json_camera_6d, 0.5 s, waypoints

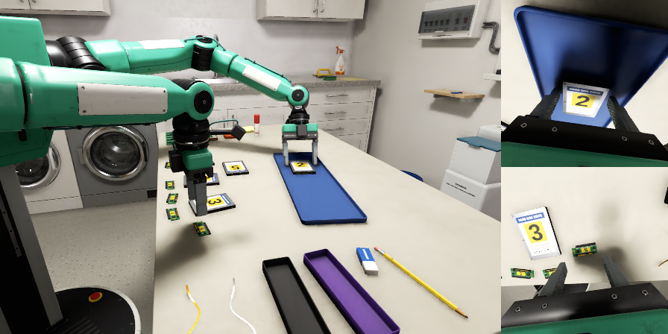R -110 71 608, 1 93 38, 40 34 -85, 63. L 164 -18 958, 3 100 -4, 100 -3 4, 82. Camera 1163, 0 -93 -38
{"right": {"position": [-0.110, 0.071, 0.608], "rotation": [0.917, -0.155, 0.367, 0.398, 0.342, -0.851], "gripper": 0.063}, "left": {"position": [0.164, -0.018, 0.958], "rotation": [-0.039, 0.045, 0.998, 0.999, -0.028, 0.040], "gripper": 0.082}}

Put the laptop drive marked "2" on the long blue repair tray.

{"right": {"position": [-0.110, 0.071, 0.608], "rotation": [0.917, -0.156, 0.366, 0.398, 0.341, -0.851], "gripper": 0.063}, "left": {"position": [0.156, -0.043, 0.946], "rotation": [-0.043, 0.008, 0.999, 0.999, -0.021, 0.043], "gripper": 0.082}}
